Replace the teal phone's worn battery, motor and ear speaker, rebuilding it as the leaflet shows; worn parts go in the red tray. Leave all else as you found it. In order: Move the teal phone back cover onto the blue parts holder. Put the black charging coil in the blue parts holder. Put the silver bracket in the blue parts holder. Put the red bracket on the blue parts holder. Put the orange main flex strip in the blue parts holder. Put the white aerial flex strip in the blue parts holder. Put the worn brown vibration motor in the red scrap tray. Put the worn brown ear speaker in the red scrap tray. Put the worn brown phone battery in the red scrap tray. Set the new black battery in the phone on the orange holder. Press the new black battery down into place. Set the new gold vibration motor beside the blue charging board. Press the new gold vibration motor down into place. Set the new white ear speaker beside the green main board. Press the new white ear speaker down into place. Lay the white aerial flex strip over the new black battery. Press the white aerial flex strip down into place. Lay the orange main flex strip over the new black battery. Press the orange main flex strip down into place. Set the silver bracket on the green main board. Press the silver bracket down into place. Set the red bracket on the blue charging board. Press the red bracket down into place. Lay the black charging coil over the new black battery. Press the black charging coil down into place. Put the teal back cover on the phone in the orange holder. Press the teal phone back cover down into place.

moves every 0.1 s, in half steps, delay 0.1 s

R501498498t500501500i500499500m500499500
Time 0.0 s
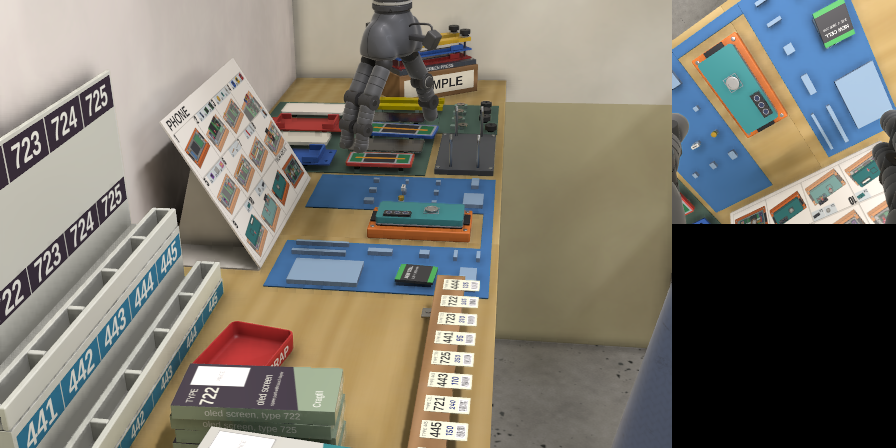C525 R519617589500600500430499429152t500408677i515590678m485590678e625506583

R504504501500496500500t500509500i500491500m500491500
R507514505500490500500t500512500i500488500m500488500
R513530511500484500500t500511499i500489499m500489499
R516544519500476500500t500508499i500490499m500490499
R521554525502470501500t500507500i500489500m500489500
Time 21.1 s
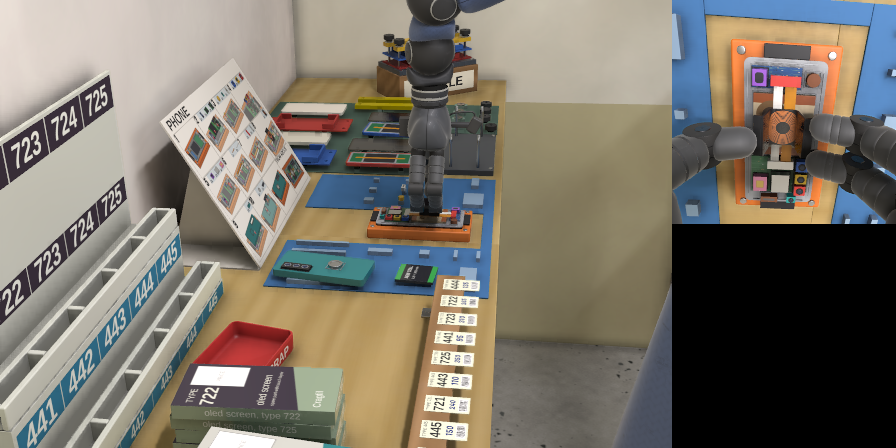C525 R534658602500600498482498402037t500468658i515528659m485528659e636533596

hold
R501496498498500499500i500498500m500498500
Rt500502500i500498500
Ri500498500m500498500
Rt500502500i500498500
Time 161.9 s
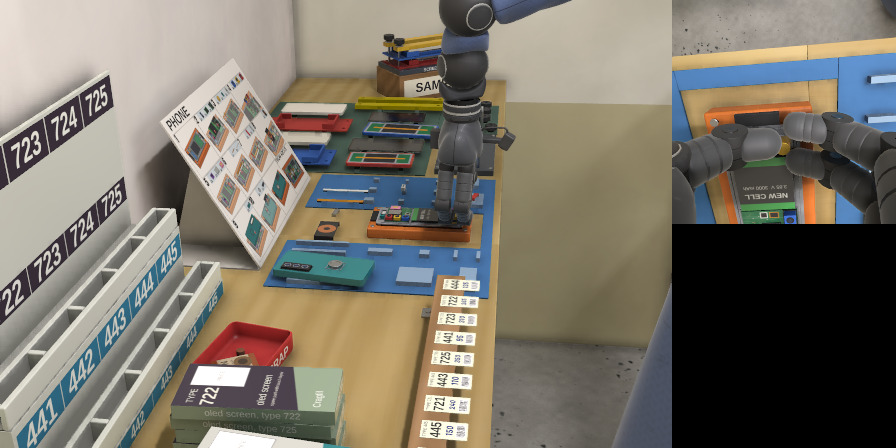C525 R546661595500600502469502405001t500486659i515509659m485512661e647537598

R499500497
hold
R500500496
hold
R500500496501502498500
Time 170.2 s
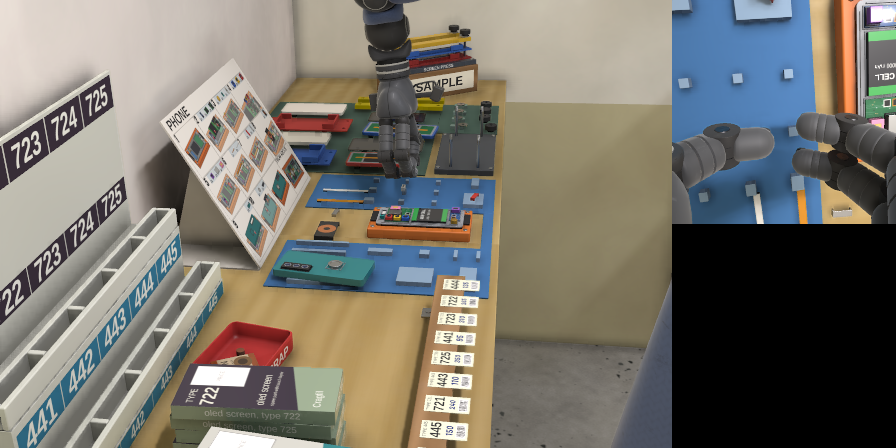C525 R526657638513598485467490406014t500481659i515518660m485518660e603538594

R486526533504502495500
R496526511
R500514500
R501500498
hold
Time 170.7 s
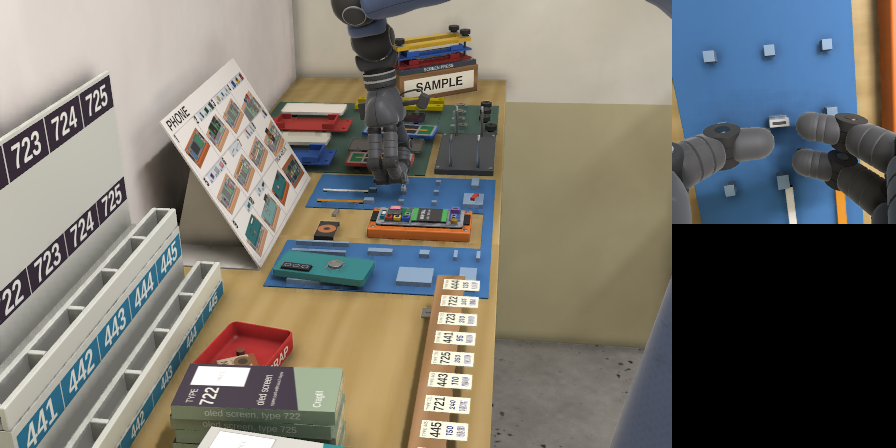C525 R524662643515598486466492406014t500481659i515518660m485518660e596542593

hold
R501504498
R502512501
R502514501
R501510498
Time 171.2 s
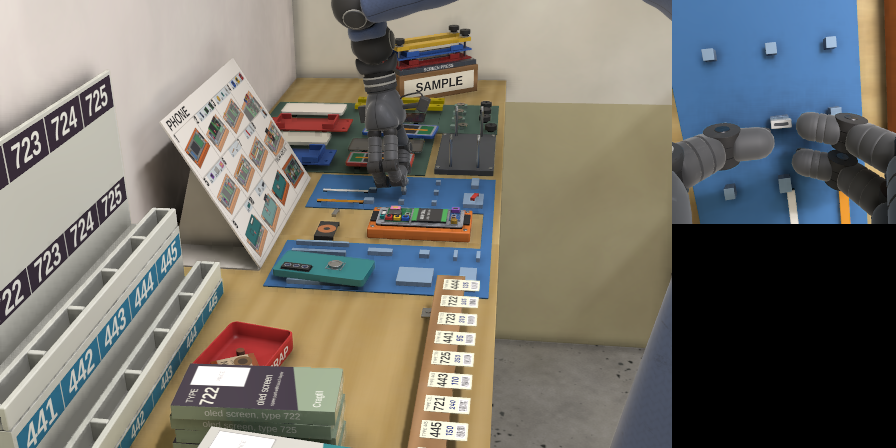C525 R524664643516598487466493406014t500481659i515518660m485518660e596544593

R501502498
hold
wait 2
R501498498
R501500498
hold
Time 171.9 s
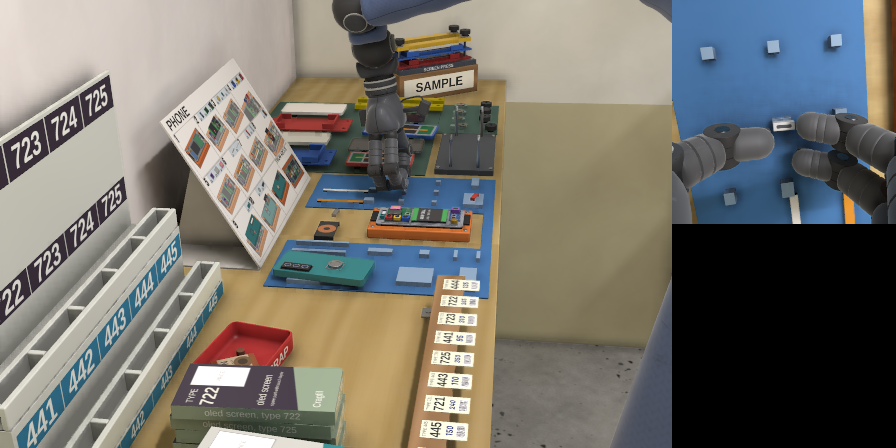C525 R524665644515598487466493406014t500481659i515518660m485518660e596544594

Rt500504500i500496500m500496500
Rt500505500i500495500m500495500
Rt500505500i500495500m500495500
Rt500499500i500499500m500495500
Rm500495500
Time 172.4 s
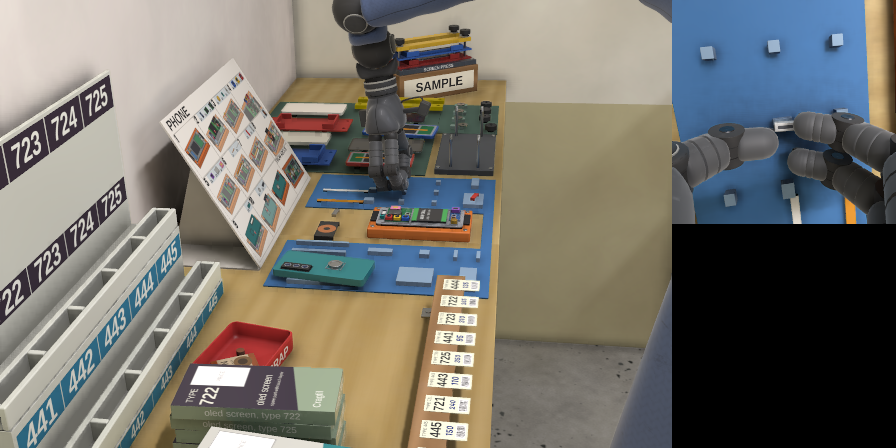C525 R524666644515598487466493406007t500484659i515516661m485513660e596544594

Rm500495500
Rt500502499i500498499m500500499
Rt500504498i500496498m500500498
Rm500500499
Rt500504498
hold
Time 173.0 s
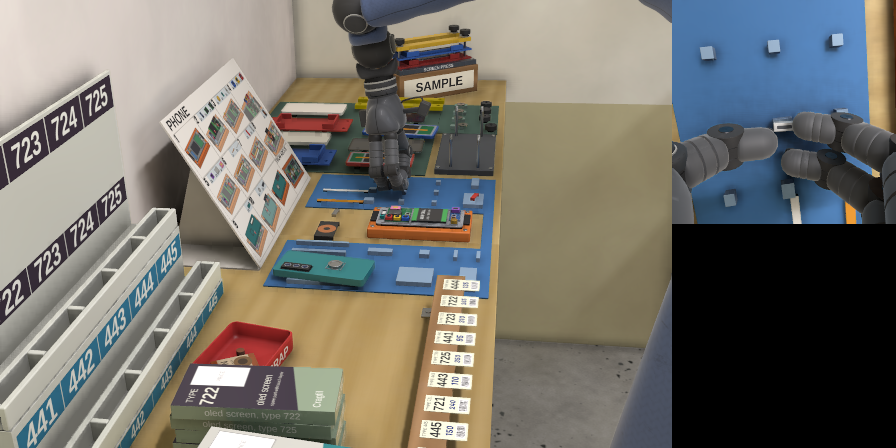C525 R524666644515598487466493406006t500484659i515515661m485509659e596544594

hold
hold
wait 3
R501492496
R501488496
R499484497
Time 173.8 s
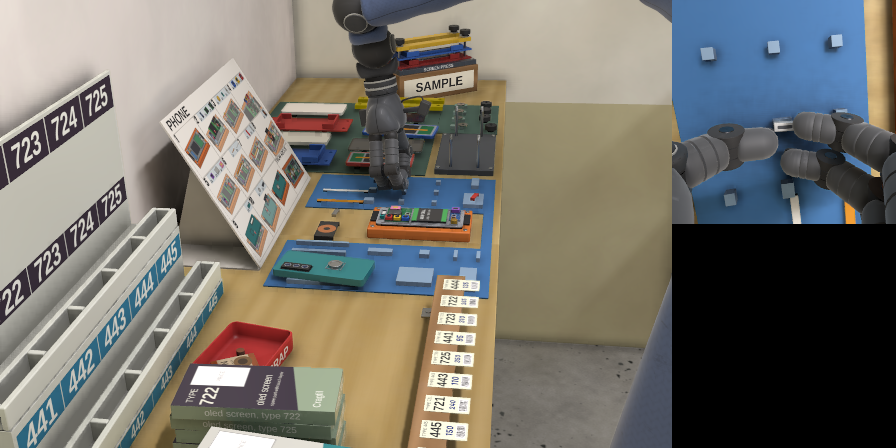C525 R524665644515598487466493406006t500484659i515516661m485509659e596544594

R499486497
R501486496
R501488496
hold
hold
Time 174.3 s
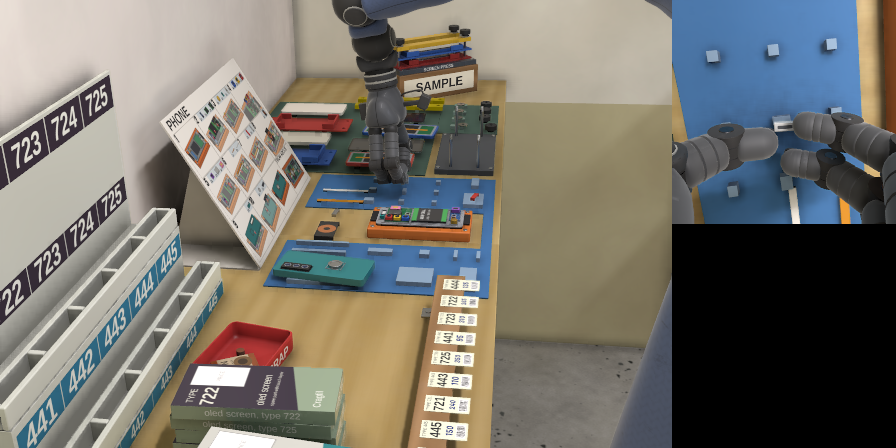C525 R524662644515598487466493406006t500484659i515516661m485509659e596543593

hold
R501480496
R499466491
R491462471502498501500
R483468447
R478480426500496500500e498484495
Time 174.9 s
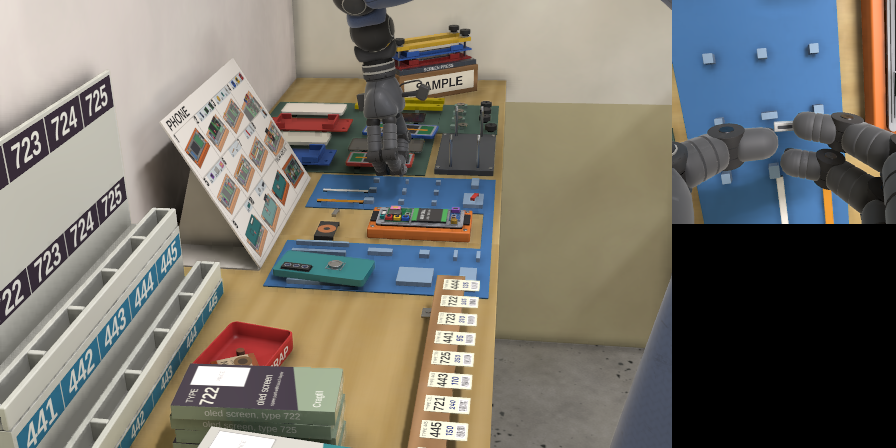C525 R522656638515598488467493406006t500484659i515516661m485509659e599538593

R473492413498494499500e496488494
R470496408498494499500e493494495
R472500409500496500500
R476508421500496500500
R482516440
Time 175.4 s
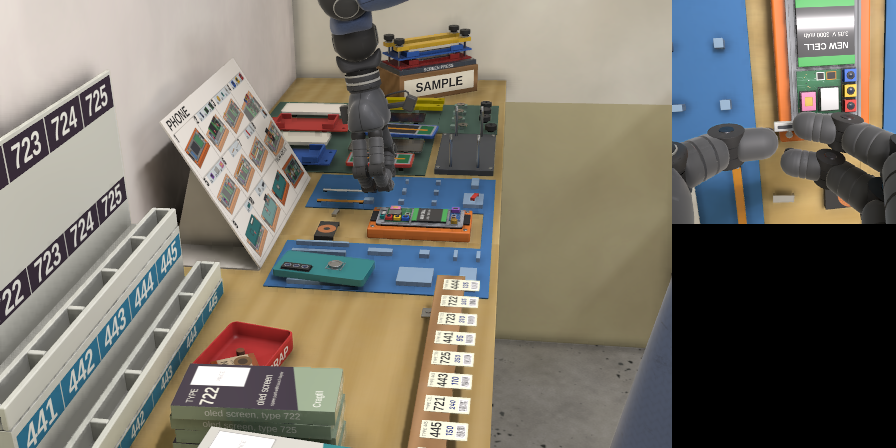C525 R515656615516598489472494404006t500484659i515516661m485509659e599535591

R490522464498498499500
R497524486
R500514496
hold
hold
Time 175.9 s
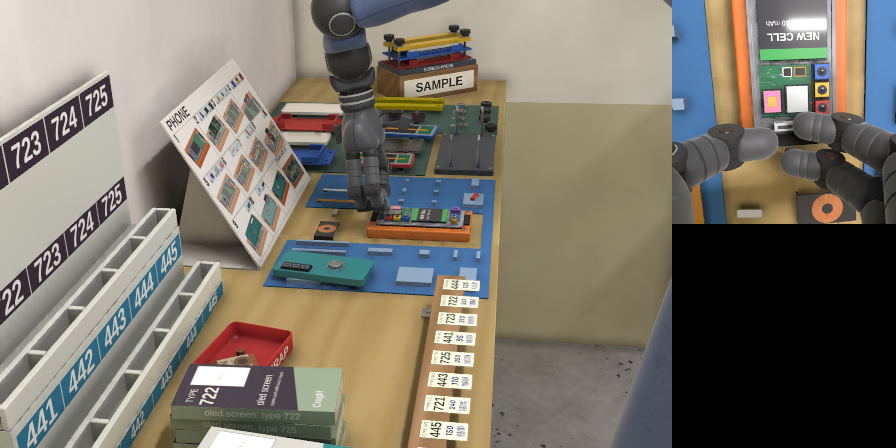C525 R513661610517598488472493404006t500484659i515516661m485509659e598538592

hold
hold
R501498498
R501500498
R501500498
R499500497
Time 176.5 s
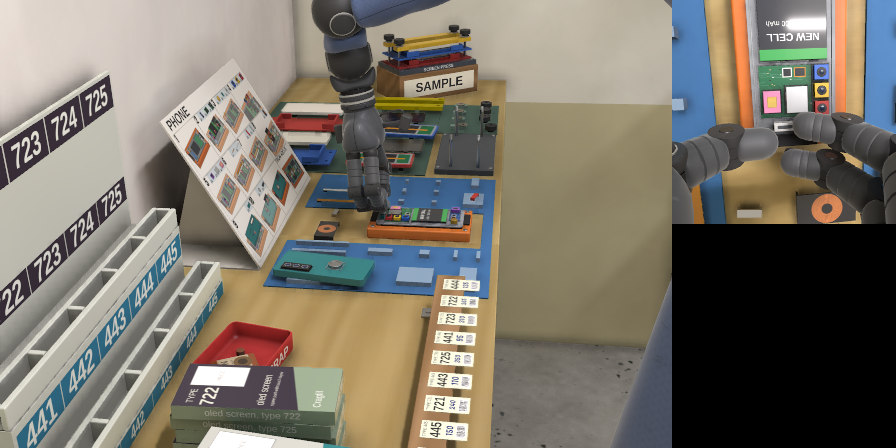C525 R513661610516598488472493404006t500484659i515516661m485509659e598538592

R499500497
hold
R501498496
hold
hold
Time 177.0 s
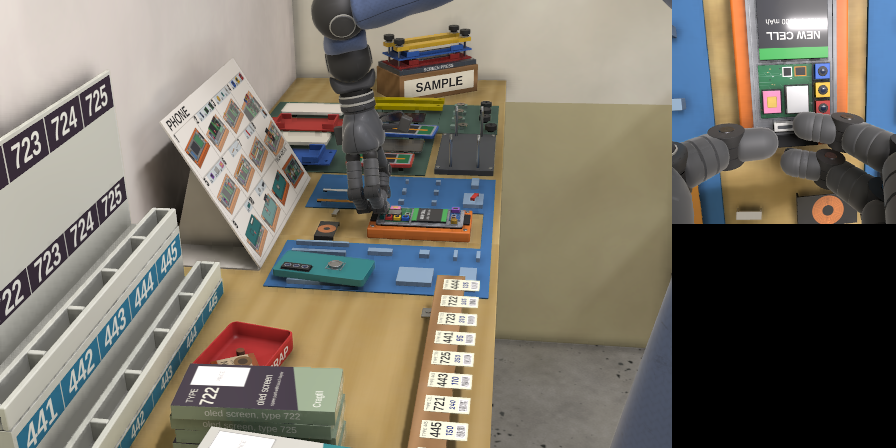C525 R513662610516598488472493404006t500484659i515516661m485509659e598538592

hold
R499498497
hold
R501500498
hold
R501500498501500503500
hold
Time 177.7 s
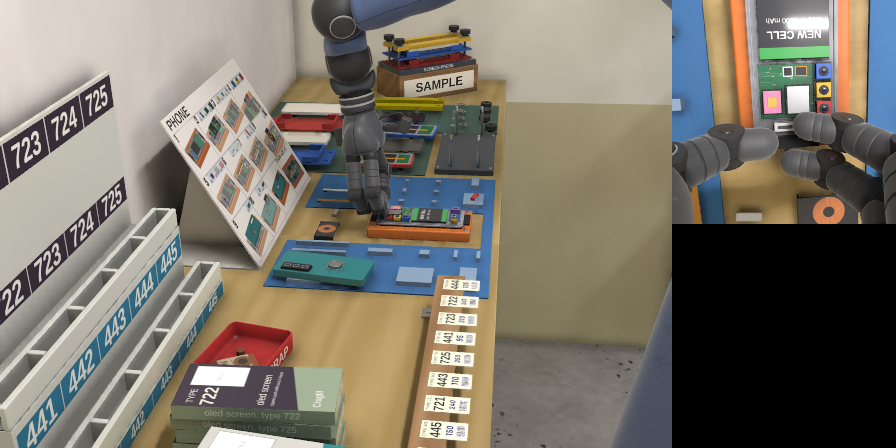C525 R513662610516598488472493404005t500484659i515516661m485509659e598538593

hold
Rt500502499i500496499
Rt500501500i500499500
Rt500499500i500501500m500501500
Rt500498500i500502500m500503500
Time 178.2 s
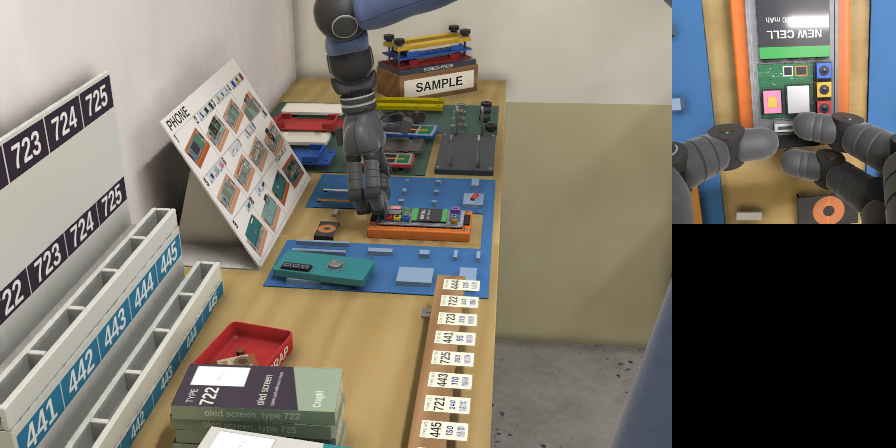C525 R513662610515598488472493404006t500484659i515516661m485509659e599539593

Rt500496500i500504500m500504500
Ri500504500m500504500
R500498496i500504501
Ri500504501
hold
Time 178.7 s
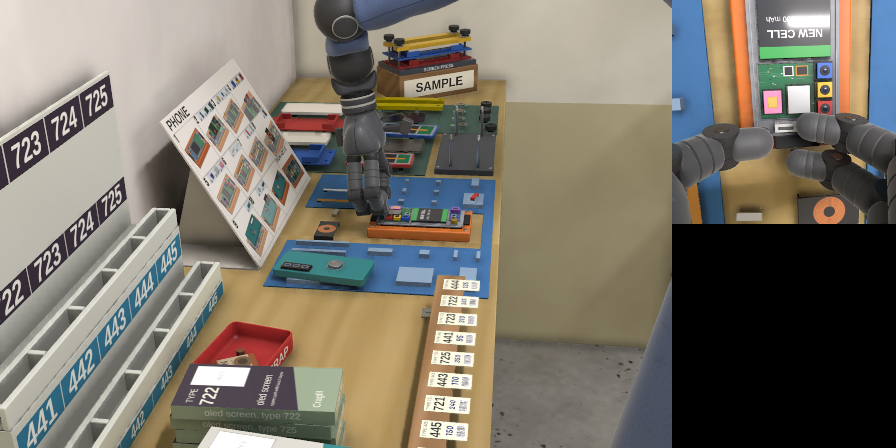C525 R513663610515598488472493404013t500480659i515518660m485513659e599539593

Ri500505502
hold
Ri500504502
Ri500504502
hold
Ri500504502
hold
R501490498
R501484496
R502482494501500503500i500499501m500504501
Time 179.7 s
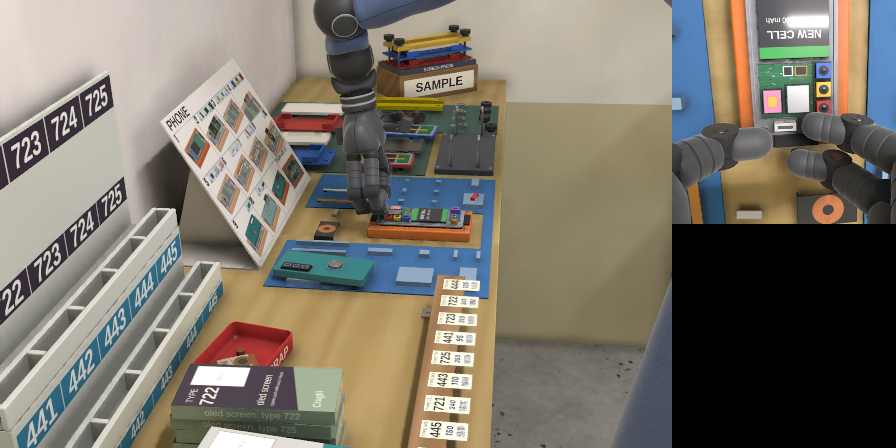C525 R513661610515598488472493404016t500480659i515523662m485513659e599538593

R503486491499498508500t500501500i500495499
R507492486497494518500e556502516
R509496482497490525500i500496499e580508521
R509496482498492523500i500498499
R506500485497494518500
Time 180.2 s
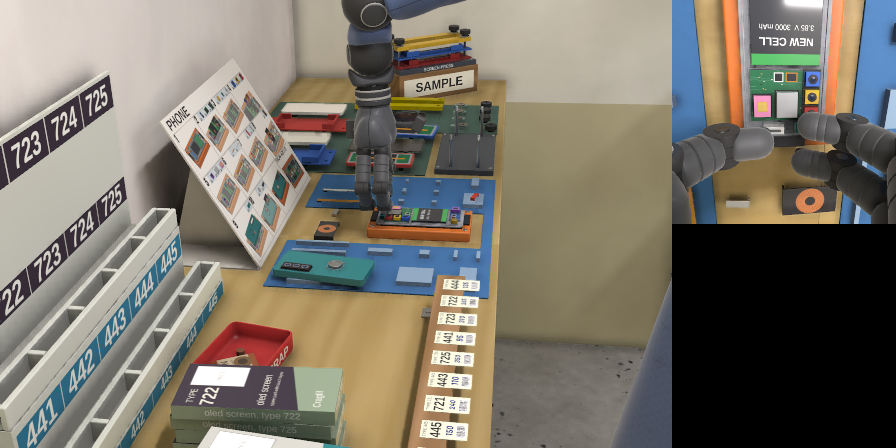C525 R515660606501599488479488403014t500481659i515518661m485517660e615538596

hold
hold
R500498496
hold
hold
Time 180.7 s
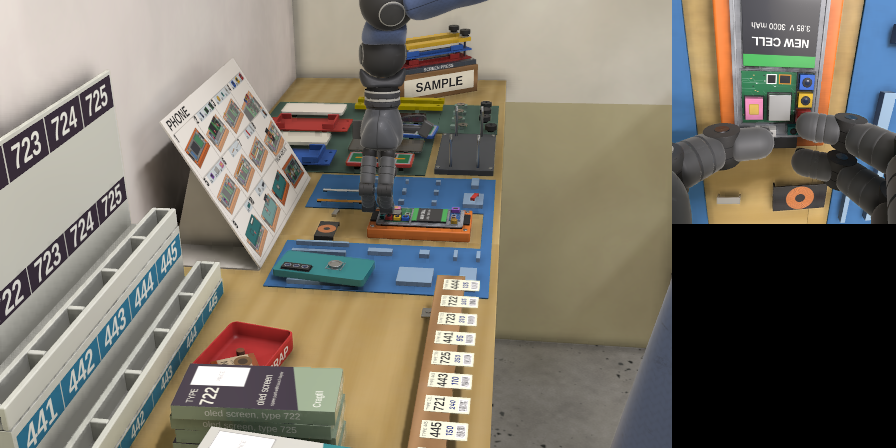C525 R514660606497599487481486403014t500481659i515518660m485517660e619539597

hold
R501498496
R502500494
R501502496
hold
R499500497
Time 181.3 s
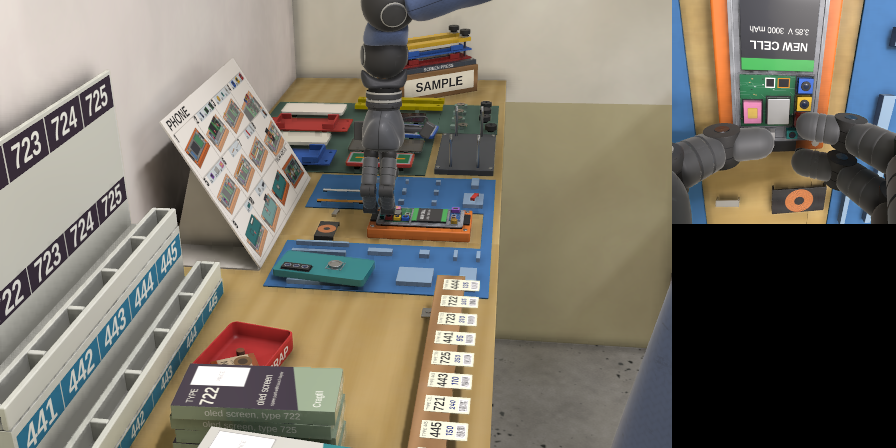C525 R515661605497599487481486403014t500481659i515518660m485517660e619540598

hold
hold
hold
R500500496
hold
hold
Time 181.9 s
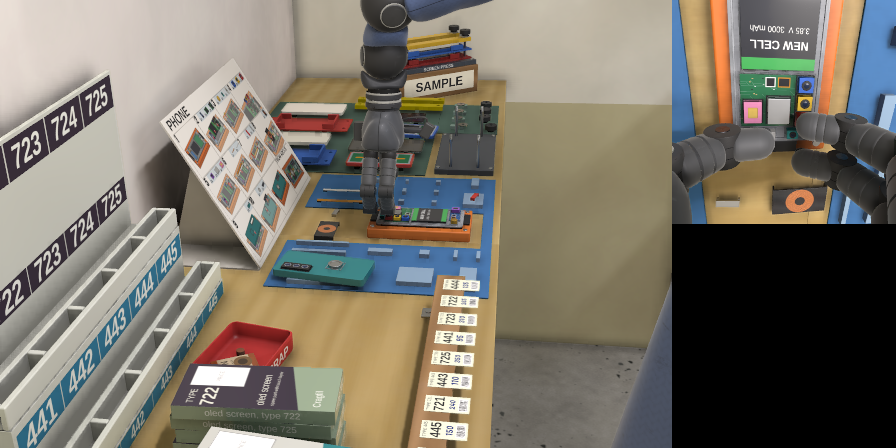C525 R515661605497599487481486403013t500481658i515518660m485517660e619540598

R501500496
Rt500499501
R503500499
R500498500
hold
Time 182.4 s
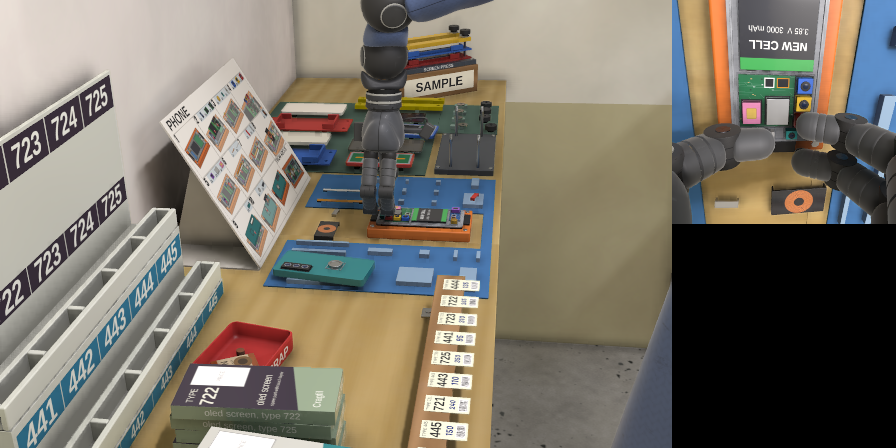C525 R515661605497599487481486403013t500482658i515518660m485517660e619540598

R499500497t500498501
hold
hold
R501500496t500498502
R501496496
R501490498
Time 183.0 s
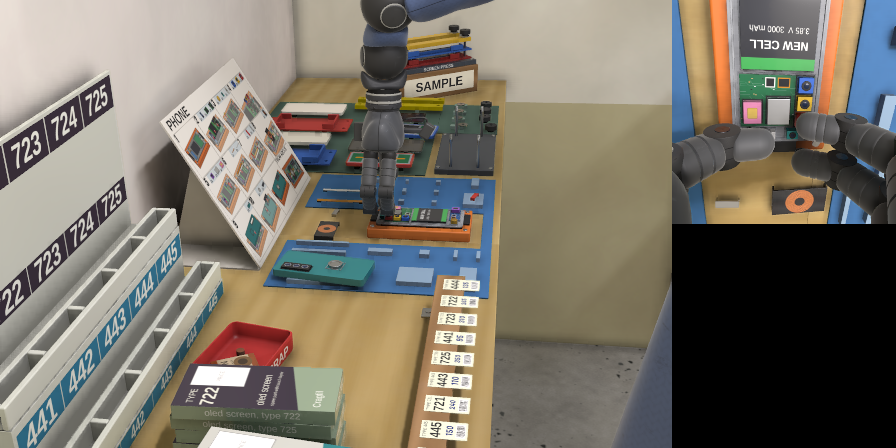C525 R515661605497599487481486403014t500481659i515518660m485517660e619540598

R500486504
R503484510
R503484510t500501499
R503486510
R500490504
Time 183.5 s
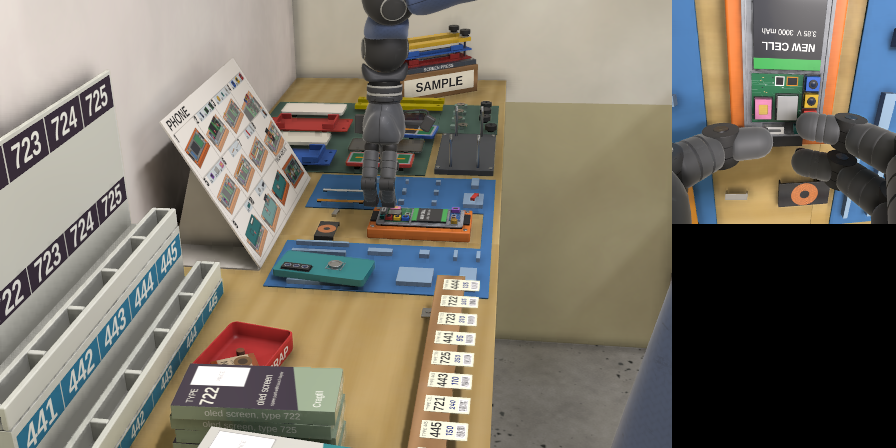C525 R515658608497599487481486403014t500480659i515518660m485517660e620538597

R500494500
hold
hold
R497490509
R491484524502500501500
R481486546504500500500t500502498i500498499m500498499
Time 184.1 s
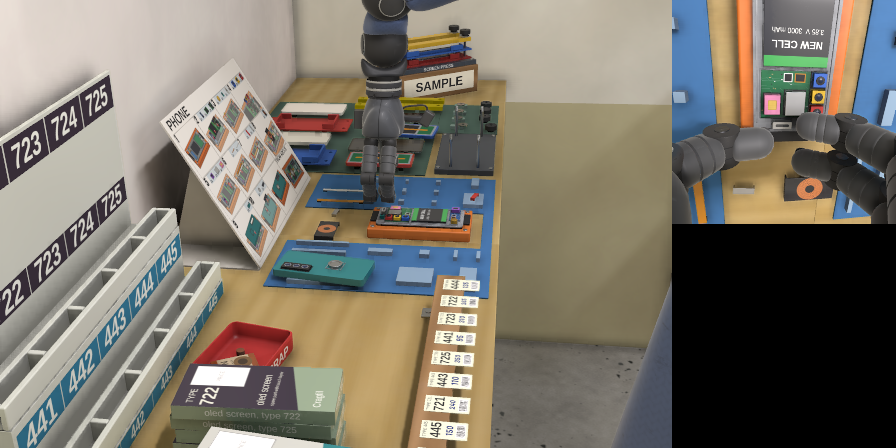C525 R514656611497599487481487403014t500481659i515518660m485517660e619538597

R473492567507500498500t500500499i500499500m500500501e446498491
R466498579510500497500t500502499i500498499m500499499e434502488
R464498587510500497500t500500501i500499500m500500501e428508486
R465498594509500499500e425512485
R466500592511498500500e423518484
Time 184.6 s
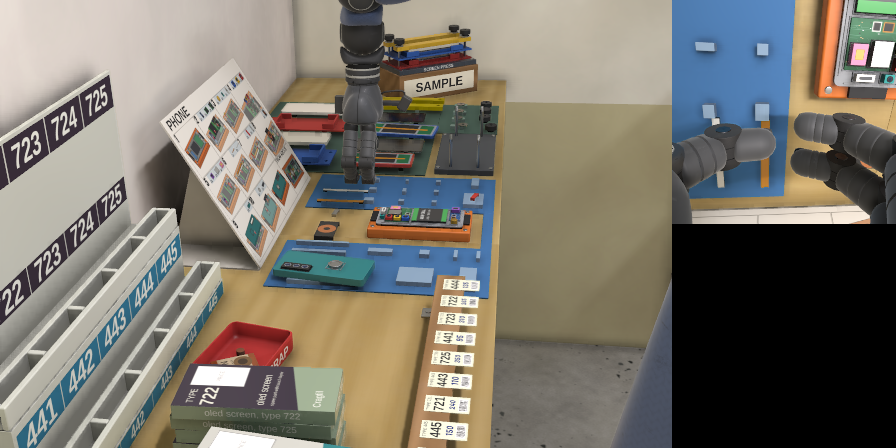C525 R506656635499600493481493402012t500482658i515516660m485516660e602538593

R471516572509498499500
R479534552509500499500
R490540526m500500499
R498530506
R501516496
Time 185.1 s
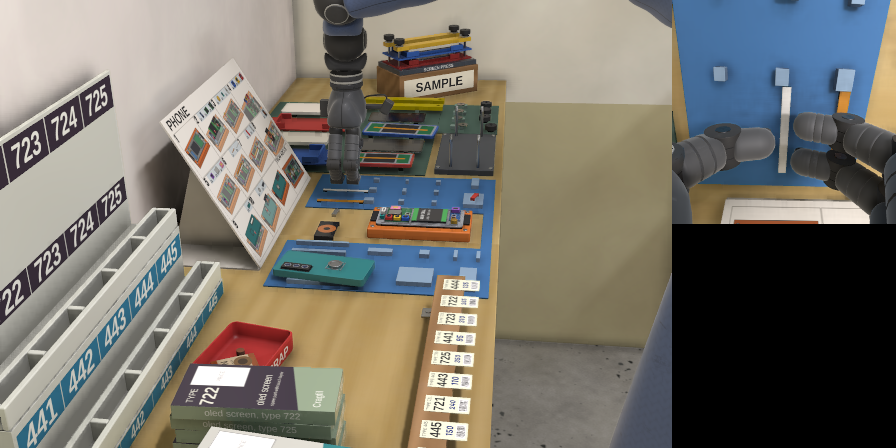C525 R501664648499600498482498402012t500482659i515516660m485516660e591545592

hold
hold
R499496497
R499498497
R499508497
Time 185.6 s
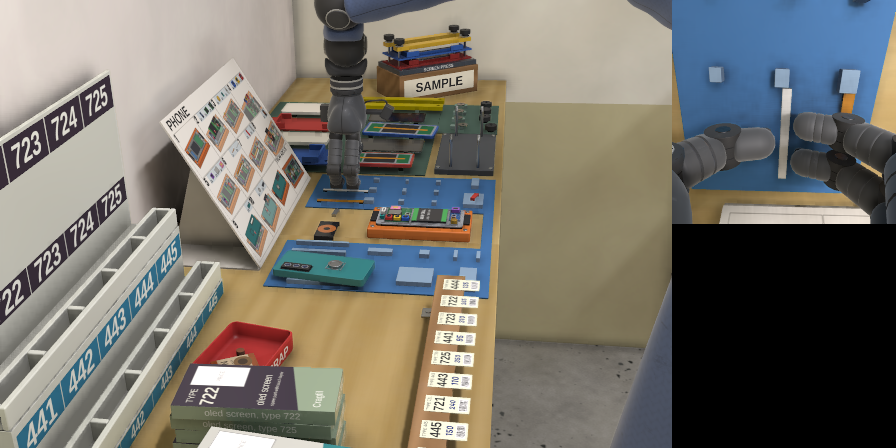C525 R501665647499600498482498402012t500482659i515516660m485516660e591545592

R498516495e490532505
R498516495e489538507
R501510496e492530505
R501500498
hold
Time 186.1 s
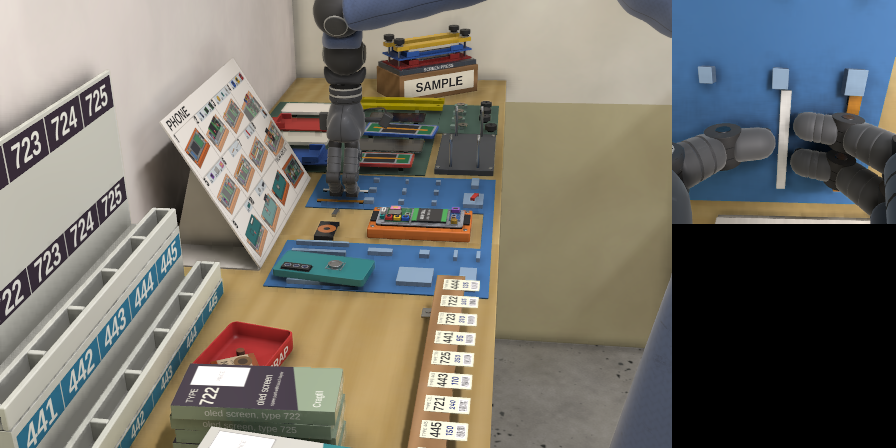C525 R500668647499600498482498402012t500482658i515516660m485516660e592550593

hold
Rt500504500i500496500m500496500
Rt500505500
Ri500495500m500496500
Rt500504500i500495500m500495500
Rt500504500i500495500
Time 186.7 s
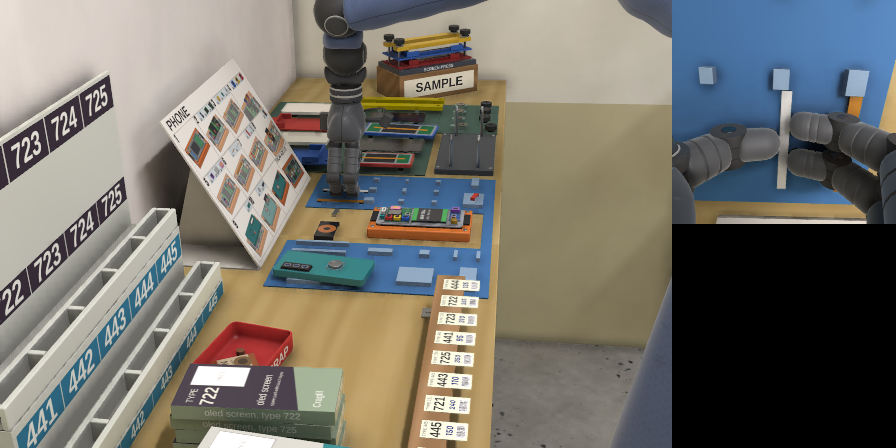C525 R500668647499600498482498402003t500486658i515512660m485512660e592550593

Ri500496500m500495500
Rt500504500i500497500
Rt500500499i500500499m500500499
Rt500501498i500498498m500499498
hold
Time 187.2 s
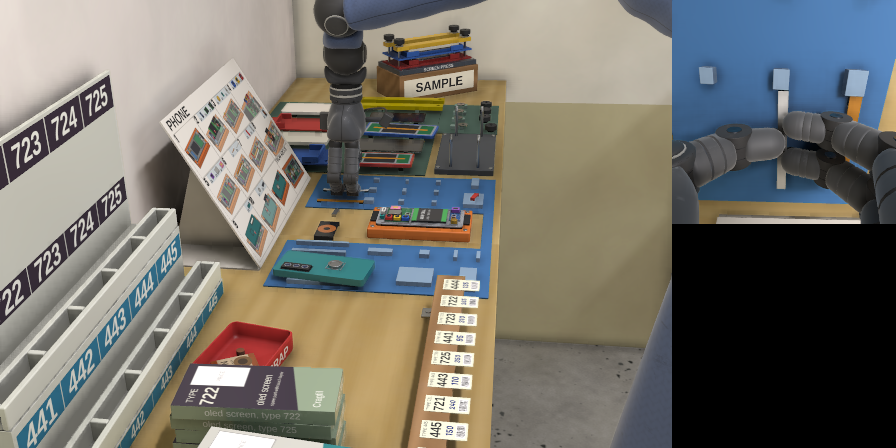C525 R501668647499600498482498402000t500489659i515508660m485509660e592550593

Rt500503499m500498499
Ri500498500
hold
hold
hold
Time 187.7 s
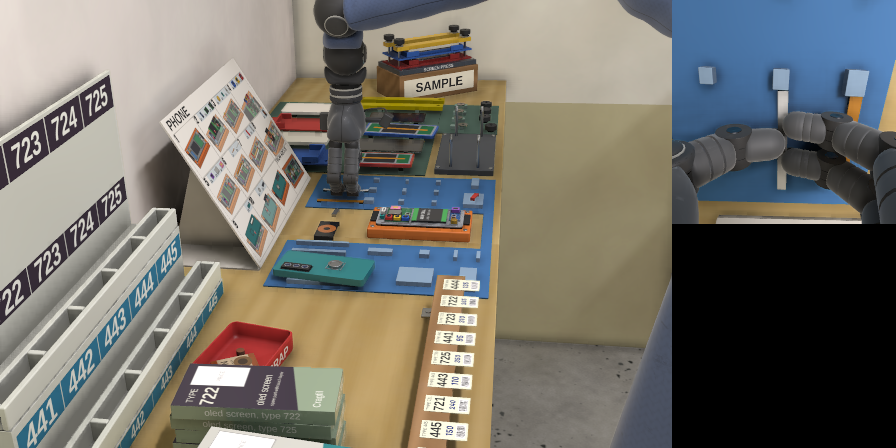C525 R500668647499600498482498402000t500489658i515508660m485509660e592550593

R501494498
R501488496
R501486496
R501484498
R499486497
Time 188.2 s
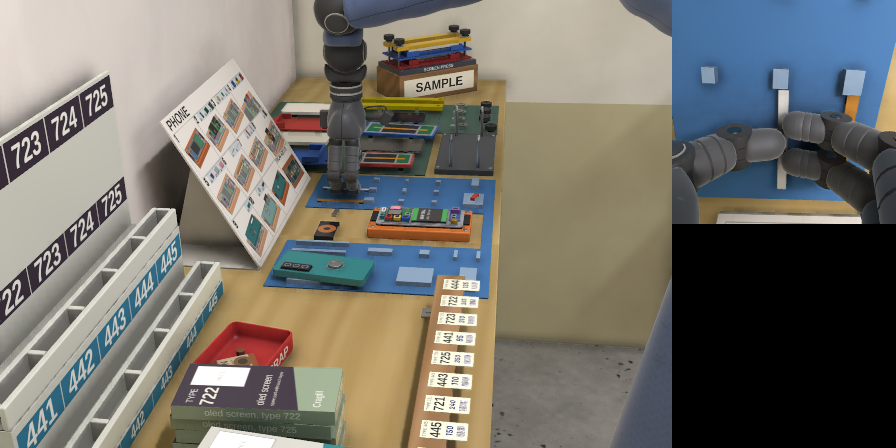C525 R501667647499600498482498402000t500489659i515508660m485509660e592549593

R499486497
hold
hold
hold
R501482496
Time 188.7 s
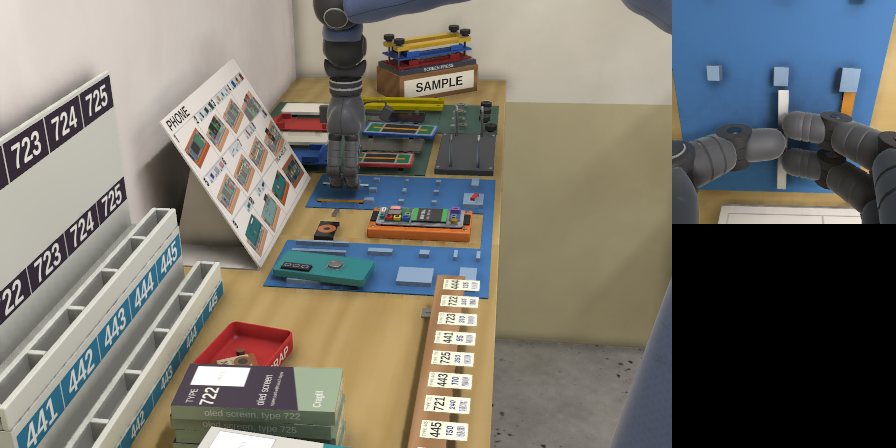C525 R500665647499600498482498402000t500489659i515508660m485509660e592548593

R502464494
R510450485
R524450469
R541466447501502498500
R554488430
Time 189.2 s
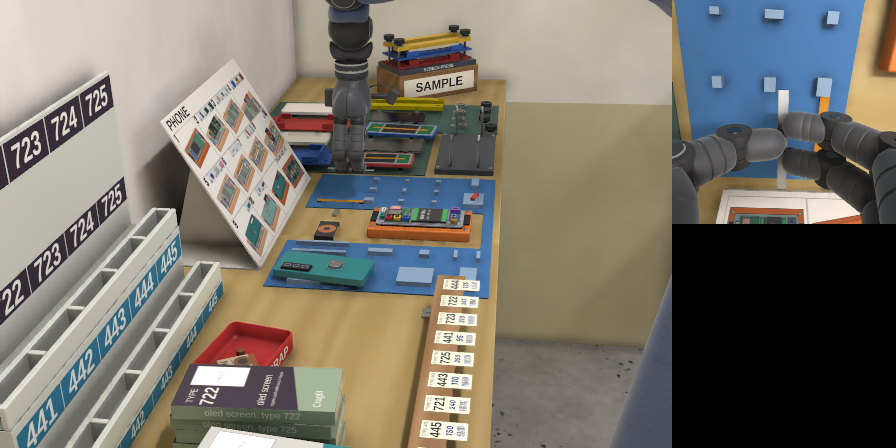C525 R506655641499600499481499402000t500489659i515508660m485509660e602541594

R560498424e577490516
R562498425500502500500e574490513
R561496422e571492509
R562498420499502497500
R561498422
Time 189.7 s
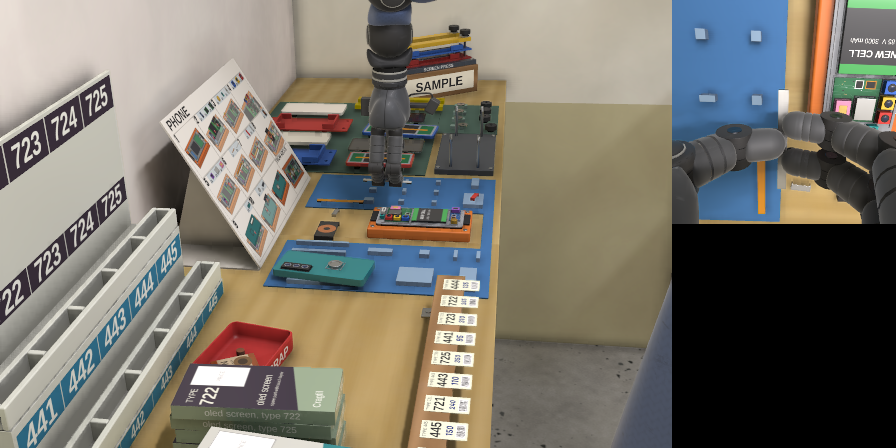C525 R522655620499600501480500402000t500489659i515508660m485509660e624537597

R558500425
R553502432498502499500i500497498m500497499
R544508444501502498500e537506503
R528518465e518508503
R511522483e502516505
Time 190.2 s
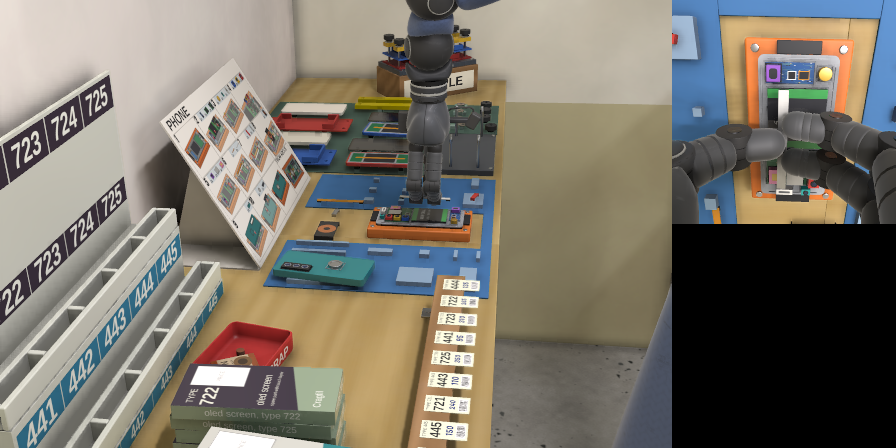C525 R535657604500600501478501402000t500489659i515508660m485509660e637538598

R502514494e500512504
hold
hold
hold
hold
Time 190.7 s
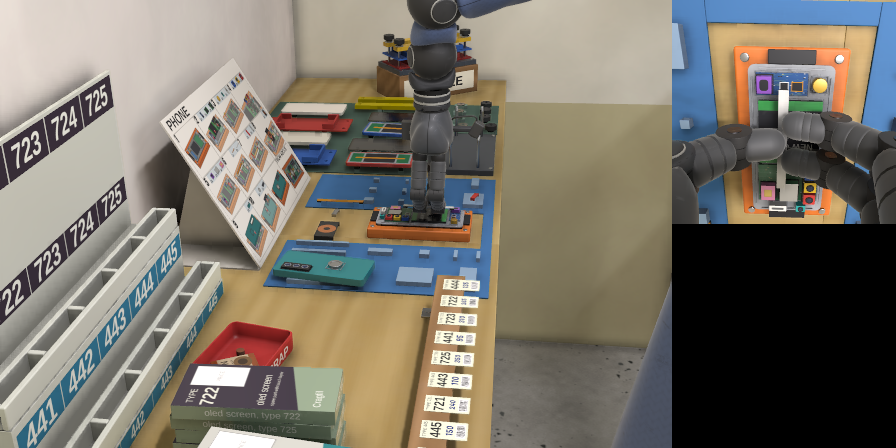C525 R536659604500600501478501402000t500489659i515508660m485509660e637539599

R497500497
R498504495
R496506494497498501500
R496506494
R497504497
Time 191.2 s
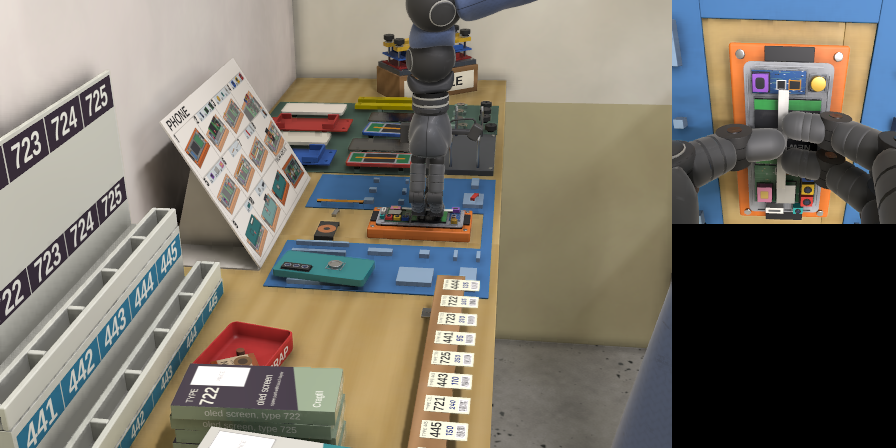C525 R535661603500600499479499402000t500489659i515508660m485509660e637540599

R499502497i500498499
Rt500501499i500499499m500499499
Rt500499500i500502500m500502500
Rt500497500i500504500m500503500
Ri500505500m500504500
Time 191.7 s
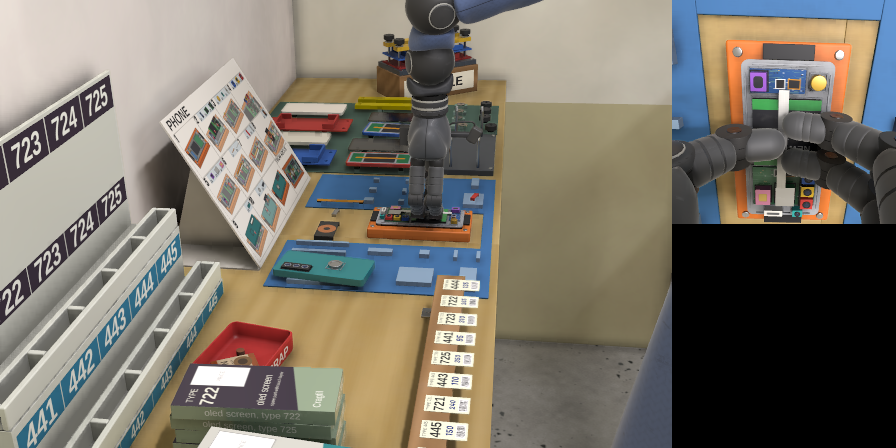C525 R534662603500600499479499402000t500488658i515509660m485510660e636540599

Rt500497500
Rt500499500m500501500
R499498497
R494498498
hold
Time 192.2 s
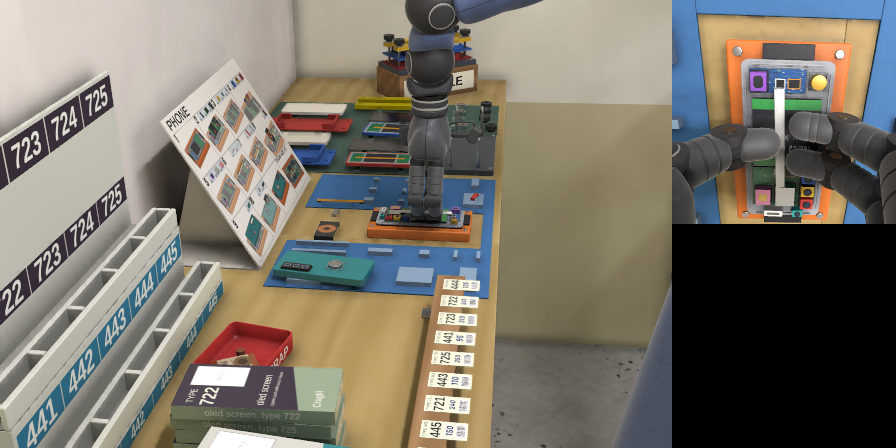C525 R534662603500600499479499402004t500486659i515513660m485512660e636541599

R494496498
R494496500
R494496500
hold
Rt500496500i500504500m500504500
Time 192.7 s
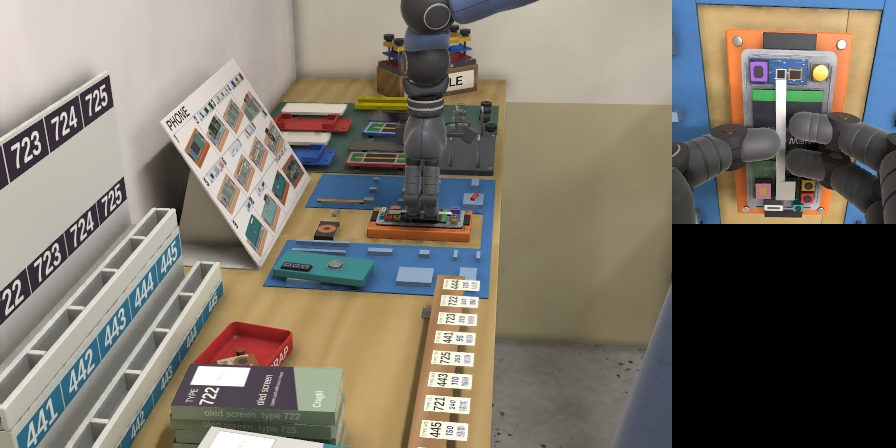C525 R533662604500600499479499402004t500486659i515513660m485512660e635541599

hold
Ri500503500
R499498497
hold
hold
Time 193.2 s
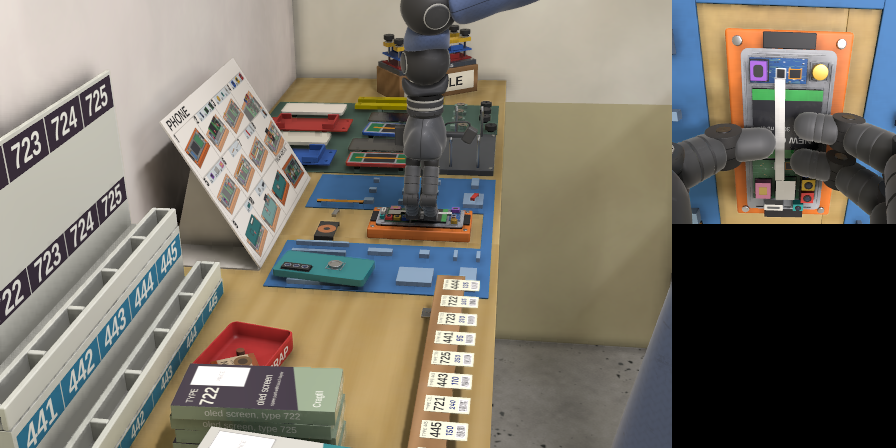C525 R532662604500600499479499402012t500482659i515517660m485516660e634541599

hold
hold
hold
hold
hold
